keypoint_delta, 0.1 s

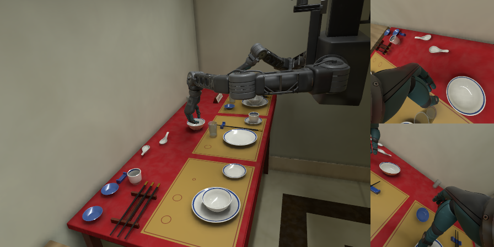R 291 498 1502, 0 100 0, -93 0 38, 96, tips 15 -12 123, 21 106 124, 4 106 125, -13 107 122. L -1 572 1226, 34 91 26, 71 -42 56, 18, tips 15 -30 124, 21 -64 125, 4 -64 126, -13 -64 121. Base. Camera 1435, -5 44 90, 99 11 0

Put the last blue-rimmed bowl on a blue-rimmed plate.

R500500500t500500500 L478507537493508495484506489t500500500m500500500r500500500 B500500500
